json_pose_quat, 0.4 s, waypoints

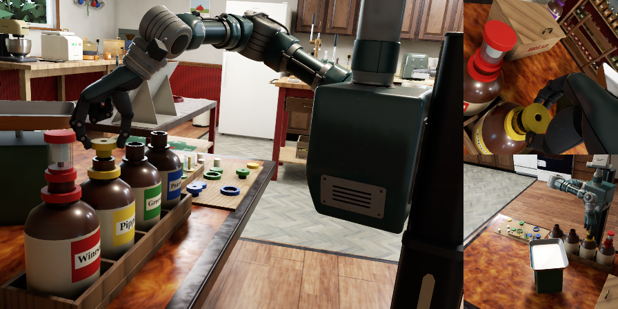R 453 228 1014, 1 -1 -100, 74 68 0, 39, tips 15 19 124, 24 74 125, 6 74 125, -10 41 57, -22 41 52. Base. Camera -111 764 1202, 47 -84 -25, -86 -50 7
{"arm": {"position": [0.453, 0.228, 1.014], "rotation": [0.006, 0.402, 0.916, -0.004], "gripper": 0.039, "thumb": [0.015, 0.019, 0.124], "index": [0.024, 0.074, 0.125], "middle": [0.006, 0.074, 0.125], "ring": [-0.010, 0.041, 0.057], "little": [-0.022, 0.041, 0.052]}, "base": [0.000, 0.000, 0.000]}

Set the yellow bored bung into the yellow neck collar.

{"arm": {"position": [0.452, 0.228, 0.995], "gripper": 0.024, "thumb": [0.015, 0.023, 0.124], "index": [0.024, 0.072, 0.125], "middle": [0.006, 0.072, 0.125], "ring": [-0.010, 0.042, 0.057], "little": [-0.021, 0.041, 0.052]}}
